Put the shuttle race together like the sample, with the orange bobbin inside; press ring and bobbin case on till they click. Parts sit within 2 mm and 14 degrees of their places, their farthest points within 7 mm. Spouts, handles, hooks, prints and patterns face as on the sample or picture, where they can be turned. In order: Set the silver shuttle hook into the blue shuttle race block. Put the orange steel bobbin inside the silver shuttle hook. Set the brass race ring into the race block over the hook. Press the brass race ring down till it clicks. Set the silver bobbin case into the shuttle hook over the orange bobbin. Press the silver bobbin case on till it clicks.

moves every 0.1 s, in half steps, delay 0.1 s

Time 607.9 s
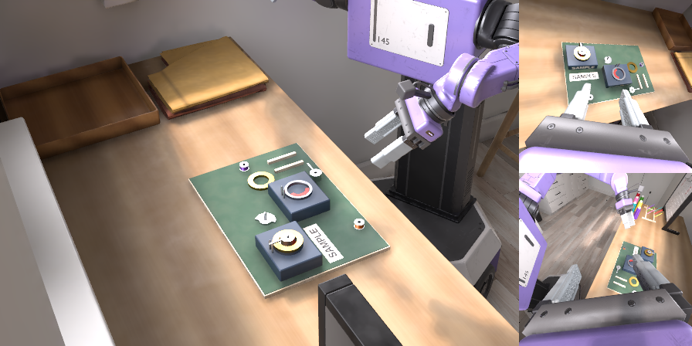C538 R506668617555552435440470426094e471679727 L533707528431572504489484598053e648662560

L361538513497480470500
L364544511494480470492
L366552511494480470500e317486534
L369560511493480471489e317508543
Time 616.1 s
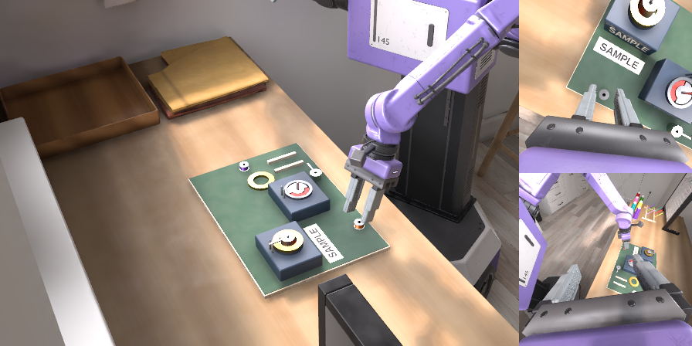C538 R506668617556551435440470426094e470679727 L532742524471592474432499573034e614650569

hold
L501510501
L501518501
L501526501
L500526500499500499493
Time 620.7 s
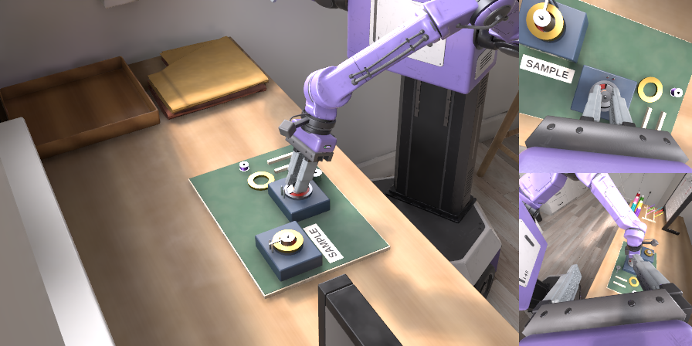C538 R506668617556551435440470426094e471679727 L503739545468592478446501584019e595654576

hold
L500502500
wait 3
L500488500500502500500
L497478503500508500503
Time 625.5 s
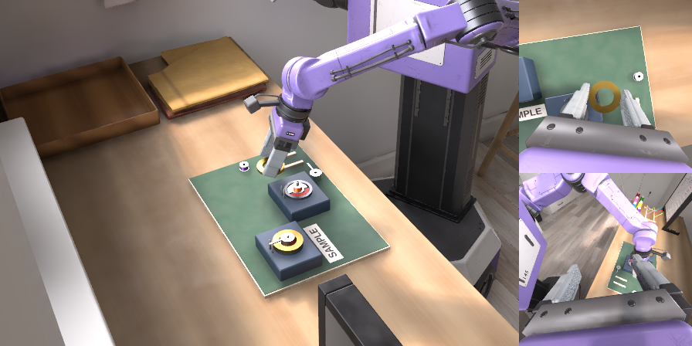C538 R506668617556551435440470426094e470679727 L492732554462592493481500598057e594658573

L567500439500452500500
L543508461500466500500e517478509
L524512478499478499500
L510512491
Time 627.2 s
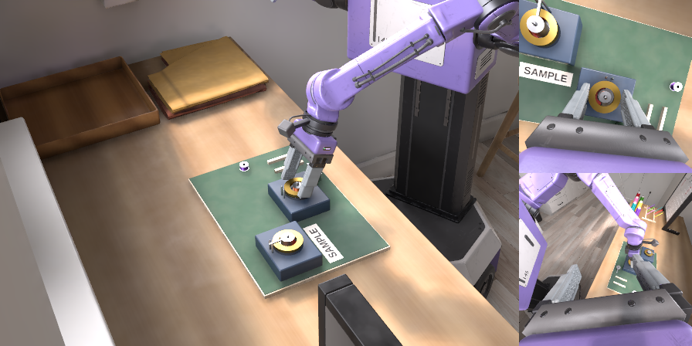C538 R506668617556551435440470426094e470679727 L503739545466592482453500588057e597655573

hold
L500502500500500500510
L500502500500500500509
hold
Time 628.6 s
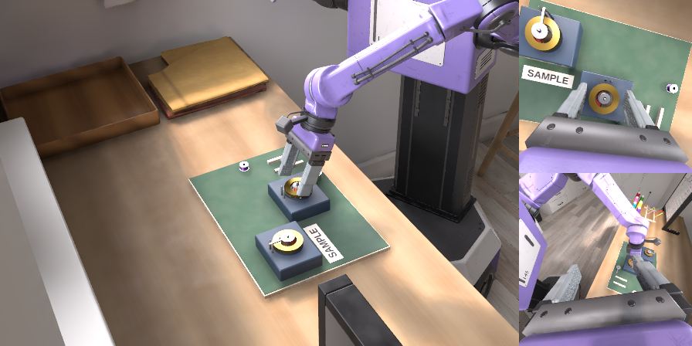C538 R506668617556551435440470426094e470679727 L502736544466592482453500588066e597655573

L500500500500500500474
hold
hold
hold
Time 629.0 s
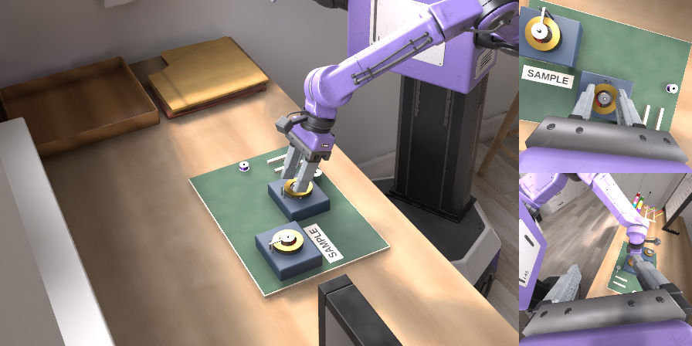C538 R506668617556551435440470426094e470679727 L502736544466592482453500588040e597655573

hold
L500506500
L500512500
L500520500
L500524500
L500528500
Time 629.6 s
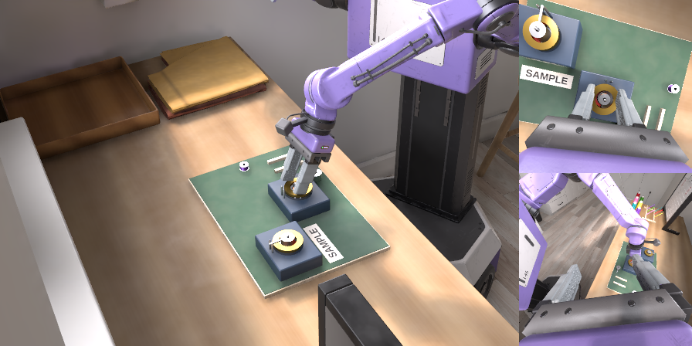C538 R506667617556551435440470426094e470679727 L502737544465592481453500588040e596656573

L500532500
hold
L500534500
hold
hold
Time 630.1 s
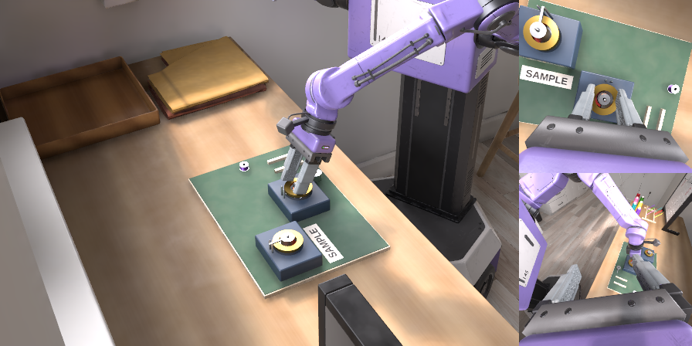C538 R507667618555551435441469426094e470679727 L502737544464591481453500588040e596656573

L500536500
L500538500
hold
hold
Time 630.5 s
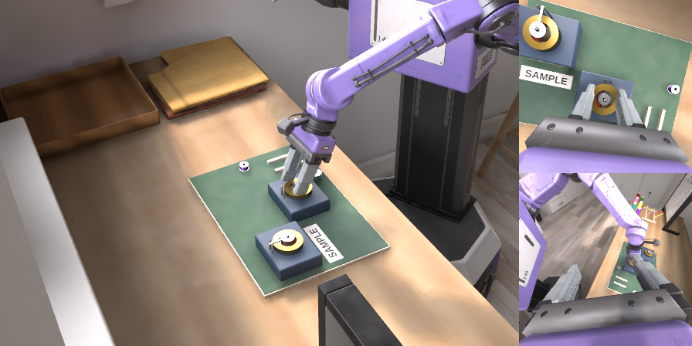C538 R507667618555551434441469426094e470679727 L502738544464591481453500588040e596656573

hold
L500522500
L501506501
L501494501502504496500
L501482501503512497500
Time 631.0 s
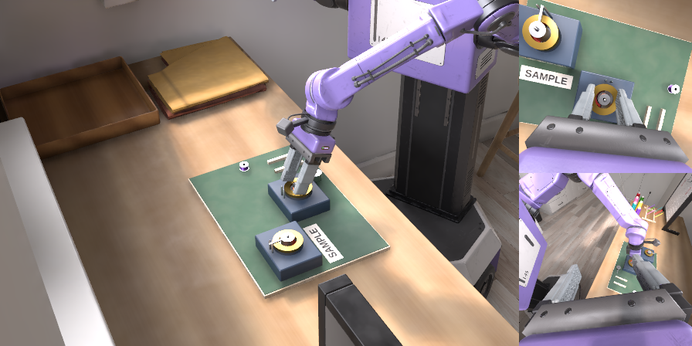C538 R506668617556551435440470426094e470679727 L502738544465592481453500588040e597656573

L503474506501532499500
L502468509501552499500
L504474516500572500500e530520465
L505480520500584497496
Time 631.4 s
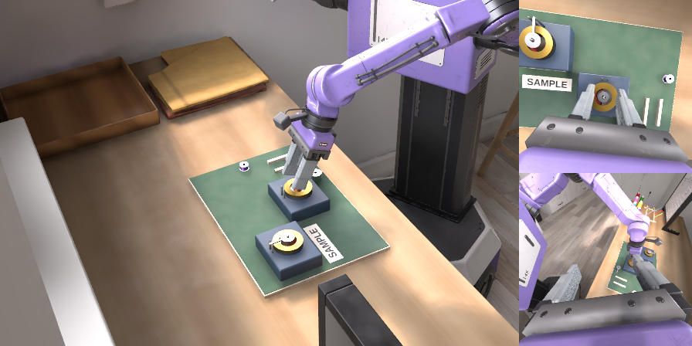C538 R506667617556551435440470426094e471679727 L502733545463592490474500597040e600657569

L509486527500592497500
L513490532500594497500
L517496536500596500500
L519502539500596500500
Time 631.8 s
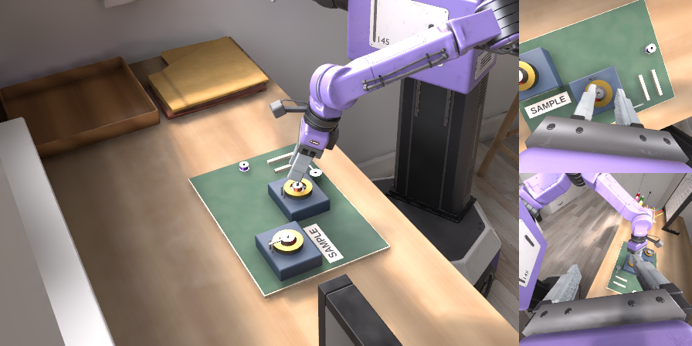C538 R506667617556551435440470426094e471679727 L503732550464593509523500597036e603663564

L522506539500596500500
L523510544499596499500
L525512542499594499500e479522498
L526512544499596499500e476518503
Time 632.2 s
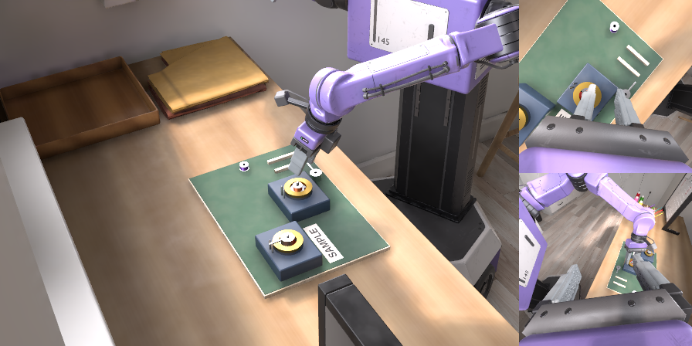C538 R506668617556551435440470426094e471679727 L507733556473593524568500573036e602668561

L526510541499596499500e470514509
L526512541499594499500e468514510
L525512537499588499500e468512513
L524510532500582500500e470508514
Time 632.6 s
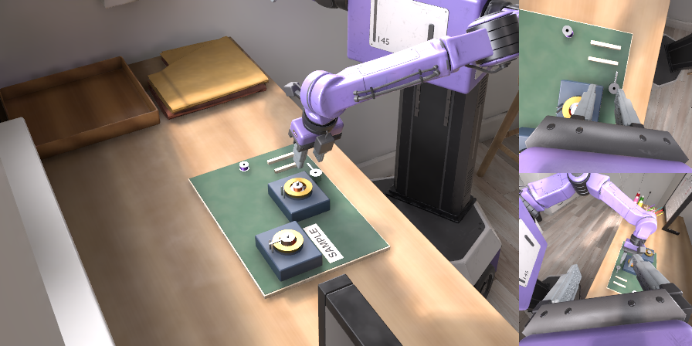C538 R506668617556551435440470426094e470679727 L511735562489594533595500531036e598670563

L521512529500578500500
L520514525500574500500
L516518518499570499500
L512520510499562499500
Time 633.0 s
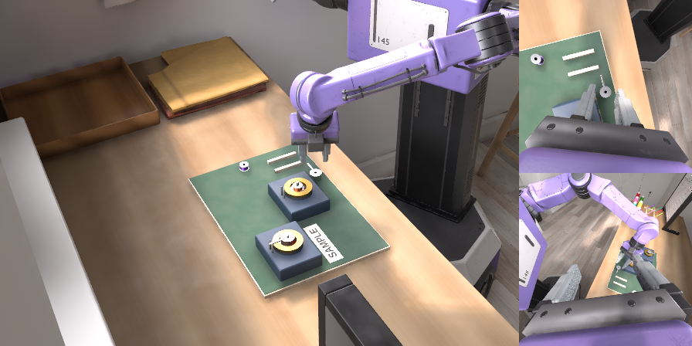C538 R506668617556551435440470426094e470679727 L514737567503594535600500490036e593671565

L507520505499546499500
L504520502500530500500
L503514500500516500500
hold
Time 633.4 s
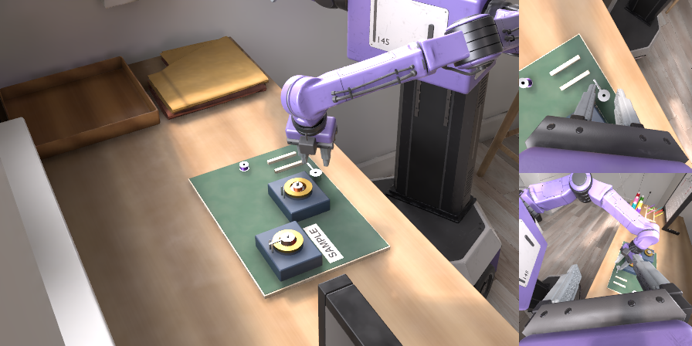C538 R506668617556551435440470426094e471679727 L515740567511594533595500470036e590673567

hold
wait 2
L500510500
L500520500
L500530500
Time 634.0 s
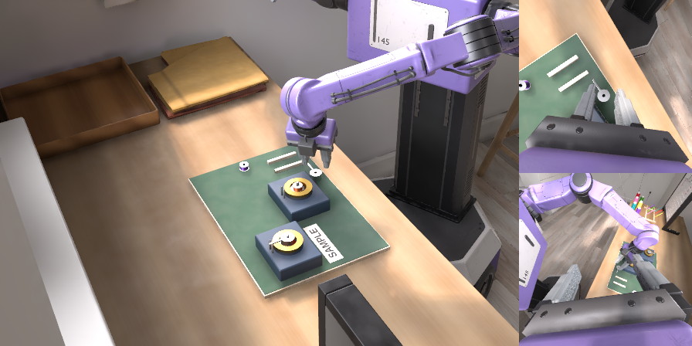C538 R506668617556551435440470426094e471679727 L515741567511594533595500469036e590674567

L499530499499500501496
L500526500
L500518500
L500510500
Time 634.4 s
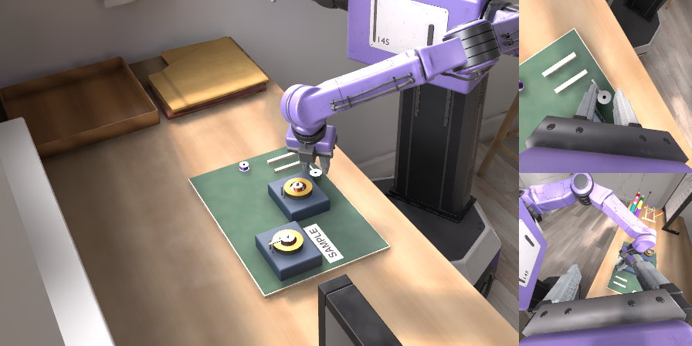C538 R506668617556551435440470426094e471679727 L515745567511594532595500469032e590675566

hold
hold
L500500500500500500481
hold
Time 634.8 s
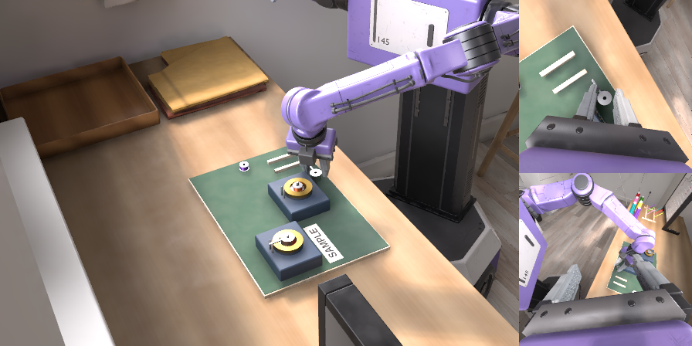C538 R506668617556551435440470426094e471679727 L515746567511594532595500469031e590676566

hold
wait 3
L500490500500498500500
L500478500503492500500
L497462500504474502500
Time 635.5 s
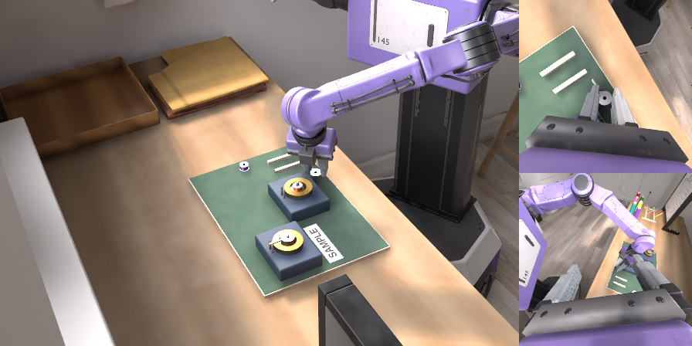C538 R506668617556551435440470426094e471679727 L515745567510594532595500470025e590675566

L494452500506454503500
L490446495507434505500
L486444488505418506500e555470477
L482446481507410507500e561470477
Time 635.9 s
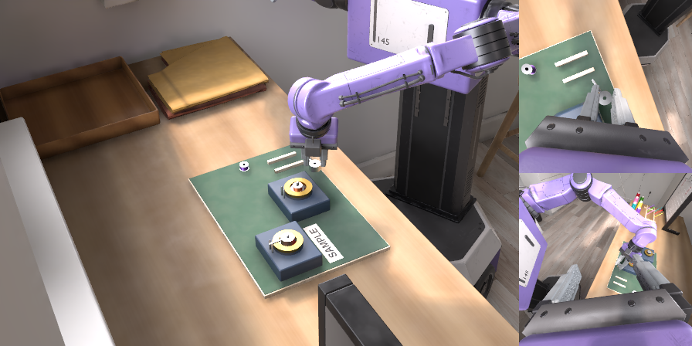C538 R506668617556551435440470426094e471679727 L514737566498593536600502499025e596672563

L479452474507406510500e560470480
L476462465507406510500
L475472461505410509500
L476482459504422507500
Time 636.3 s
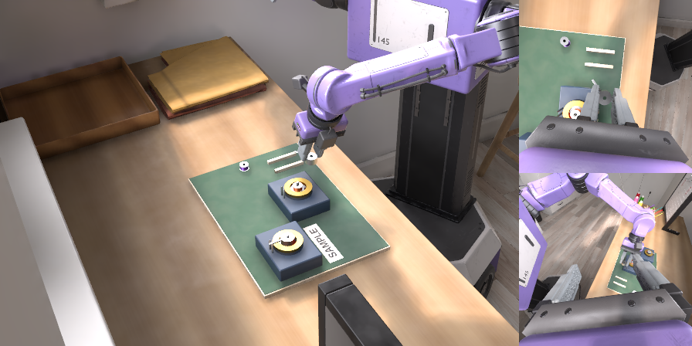C538 R506668617556551435440470426094e470679727 L510731562476591533588506547025e605668560

L479490462502432509500
L479494459501436507500
L478496452500436508500
L478498449498438507500
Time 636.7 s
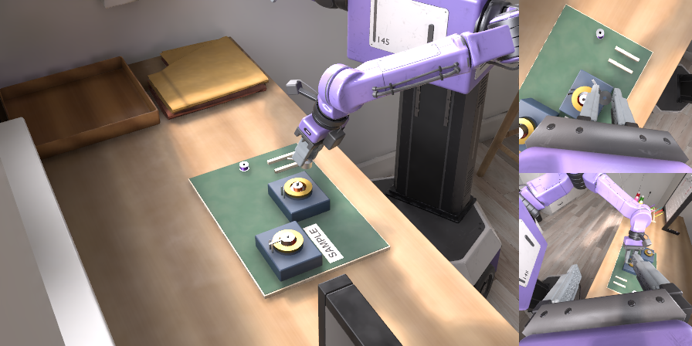C538 R506668617556551435440470426094e471679727 L507729555462590522565509576025e609666560

L480498451498442507500
L482500460498450507500
L486502467500456506500
L490508477498466504500
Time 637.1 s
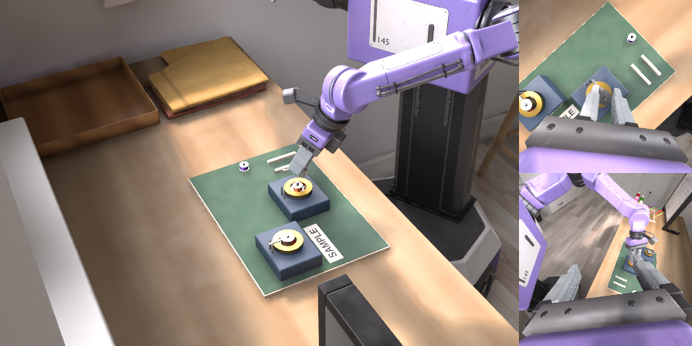C538 R506668617556551435440470426094e471679727 L504730548454589509540511591025e609664560

L495512486500476503500
Le495490507
L501508499500494500500
L500502500
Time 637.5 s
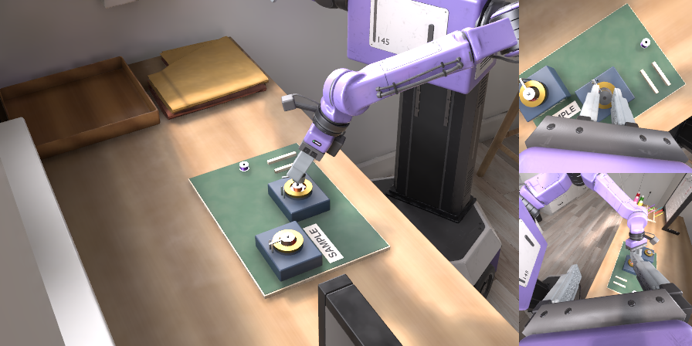C538 R506668617556551435440470426094e471679727 L503731546453588504530512595025e609663561

hold
hold
hold
L500508500499500499500
L500516500497500497500
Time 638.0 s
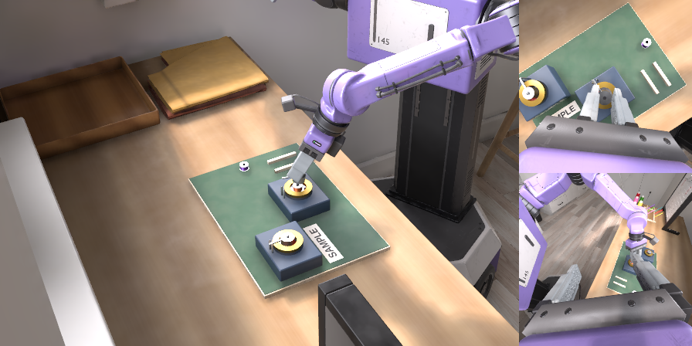C538 R506668617556551435440470426094e471679727 L503731547453588504530512595025e609663562

L500518500
L499514499
L499508499
L499506499
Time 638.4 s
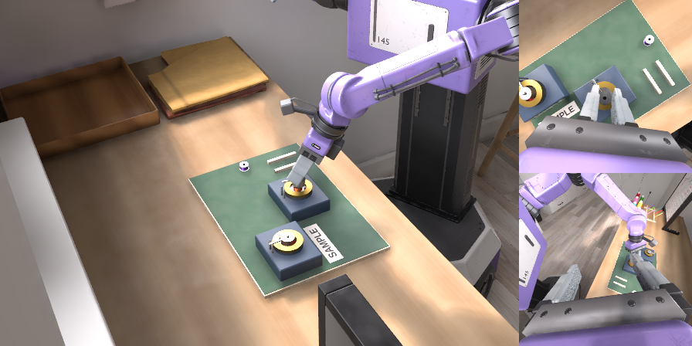C538 R506668617556551435440470426094e471679727 L503734546454589503530512595025e608663562

L497506500
L496506498501500499500
L496506498503500492500
L497508497508500482500
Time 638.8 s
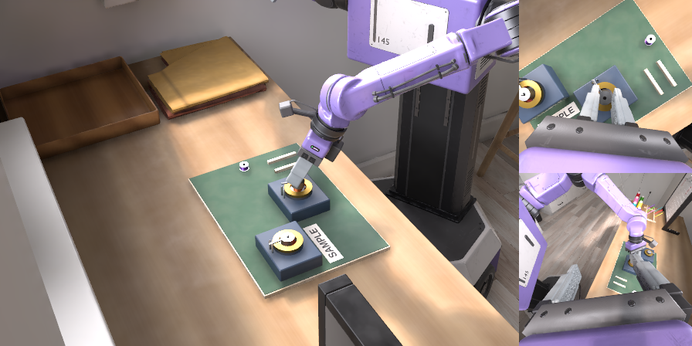C538 R506668617556551435440470426094e471679727 L502735546455589503530511595025e606664562

L499508499511498476500
L497508500511500474500
L499510501509500481500
L499508501
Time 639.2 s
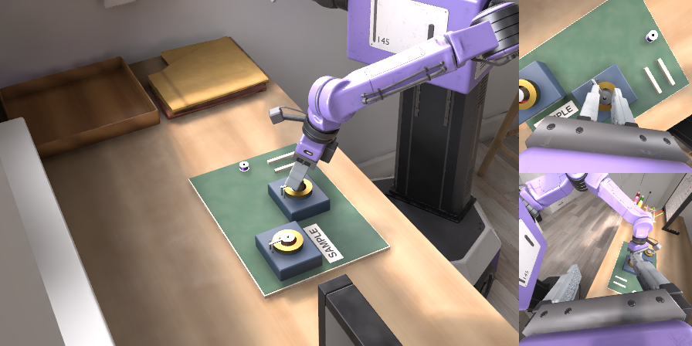C538 R506668617556551435440470426094e471679727 L502736546467594508531502595025e599667564

hold
hold
L500502500
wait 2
L500502500500500500510
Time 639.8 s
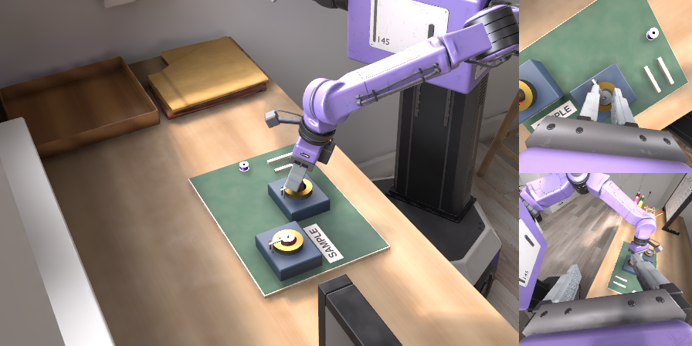C538 R506668617556551435440470426094e471679727 L502737546468594510531501595025e598667564

L500502500500500500505
L500500500
L500492500
L499486501
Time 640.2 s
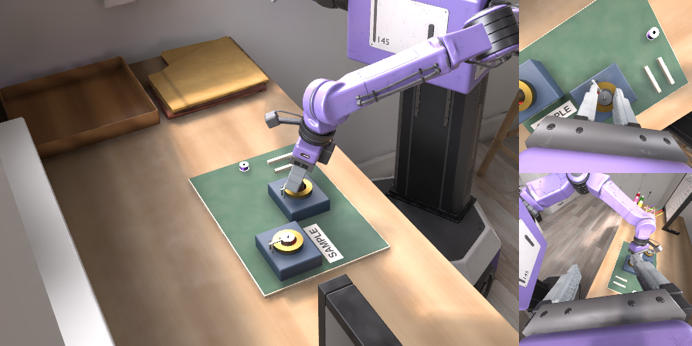C538 R506668617556551435440470426094e470679727 L502737546468594510531501595030e598667564

L496482501
L494486503
hold
hold
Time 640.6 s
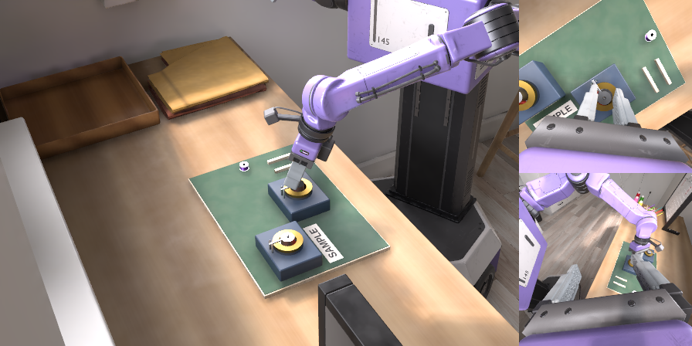C538 R506668617556551435440470426094e470679727 L501735546468594510531501595030e598667565

hold
hold
L500498500500500500483
hold
hold
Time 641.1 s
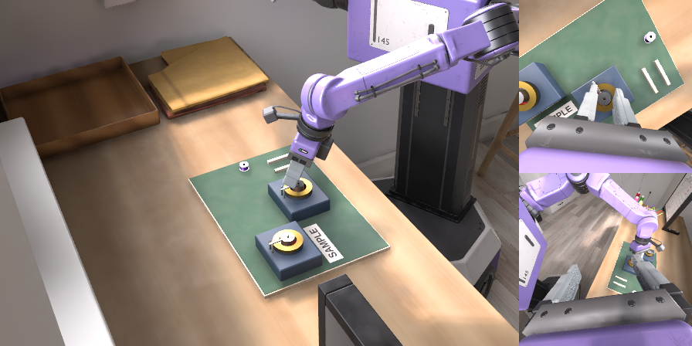C538 R506668617556551435440470426094e471679727 L501734546468594510531501595014e598667565

hold
L500504500
L500510500
L500518500
L500524500
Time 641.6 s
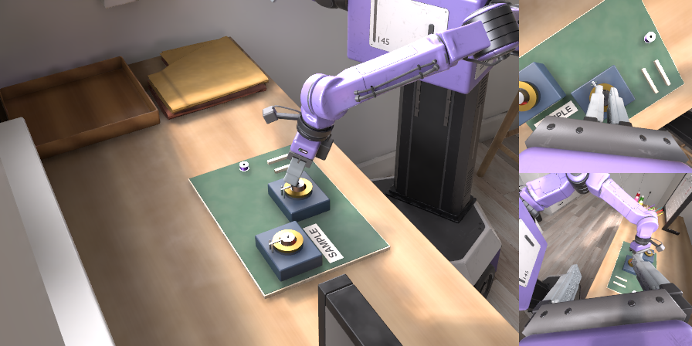C538 R506668617556551435440470426094e471679727 L501735546468594510531501595013e597667564

L500524500
L500530500
L500532500
hold
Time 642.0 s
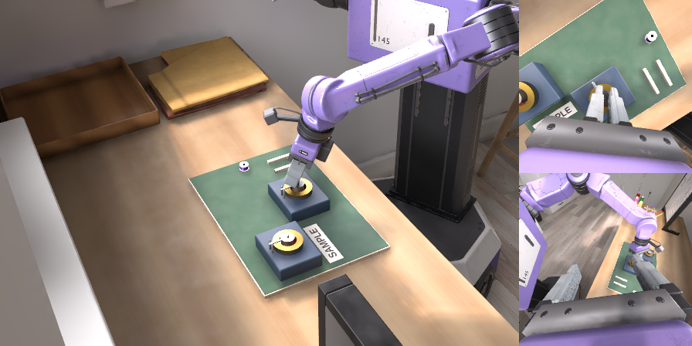C538 R506667618555551435440469426094e470679727 L501736546467594509530501595013e598668564

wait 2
L500538500
L500542500
L500544500
hold
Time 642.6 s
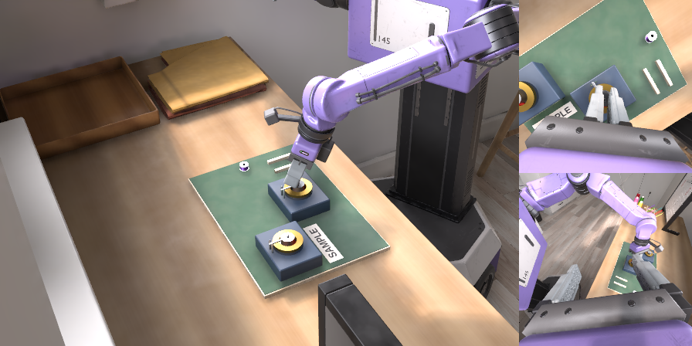C538 R507667618555551434441469426094e470679727 L501736546467594509530502595013e598668564

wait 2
L499530499502500496503
L501514499
L503482497
L507448496500500497540
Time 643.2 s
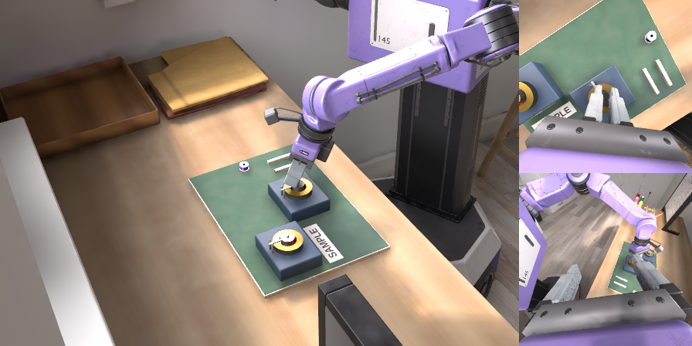C538 R506667618555551435440469426094e471679727 L501736547468594509530501595015e598668564

L520412495501500499540
L534388499500500500538e536444513
L544394501e543444512
L543412499500500500510
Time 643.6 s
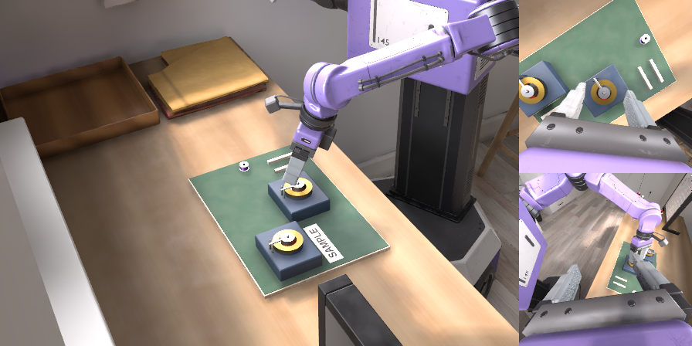C538 R506667617556551435441470426094e471679727 L504724546468594510530500595083e602661566

L534436499
L523454498
L514472501
hold
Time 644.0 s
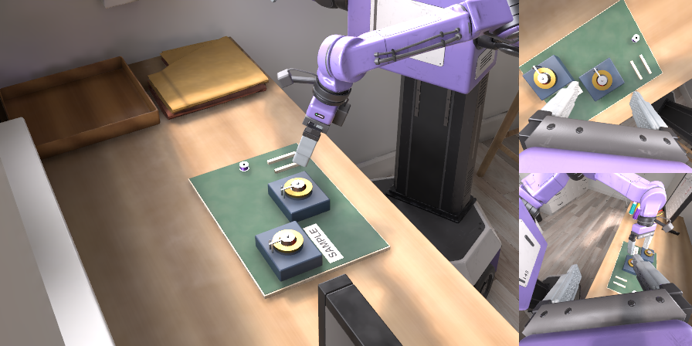C538 R506668617556551435440470426094e470679727 L510713546468594510530500595094e607656567

hold
hold
hold
hold
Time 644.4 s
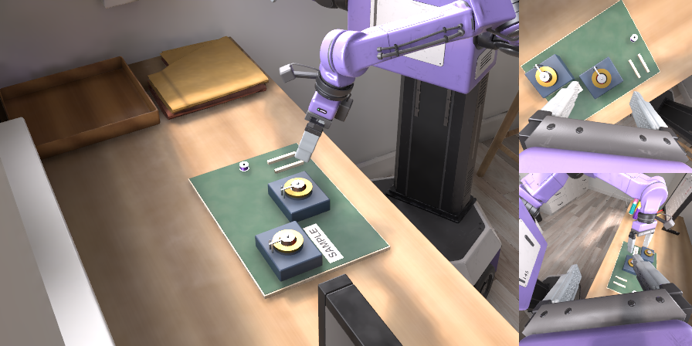C538 R506668617556551435440470426094e471679727 L510712546469594510530500595094e607656567

hold
hold
hold
hold
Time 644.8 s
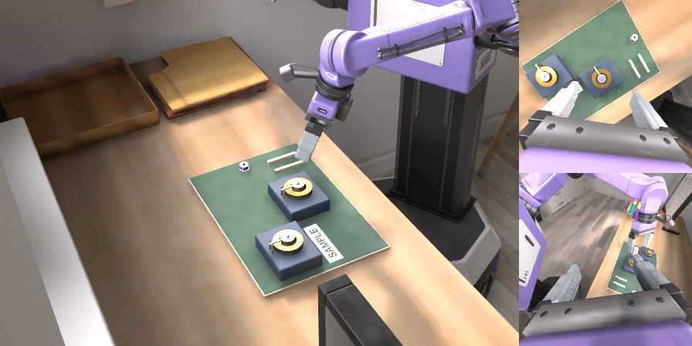C538 R506668617556551435440470426094e470679727 L510712546469594510530500595094e607656567

hold
hold
hold
hold
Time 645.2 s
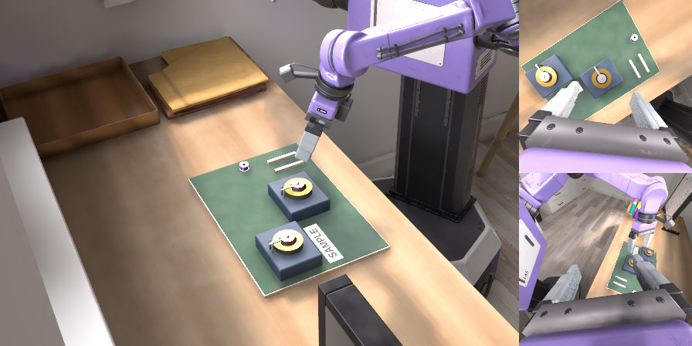C538 R506668617556551435440470426094e470679727 L510712546469594510530500595094e607656567

done
